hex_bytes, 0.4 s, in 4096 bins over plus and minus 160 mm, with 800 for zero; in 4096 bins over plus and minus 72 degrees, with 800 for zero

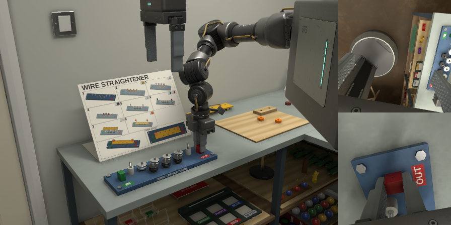R 101 516 1064, 0 100 0, 56 0 -83, 23. L -14 112 630, 0 100 1, -43 0 90, 110. Base. Camera 554, -1 33 94, 100 3 0

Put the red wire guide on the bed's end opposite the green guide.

7F880A8077FF7FB800A78800800800800800800000800800800
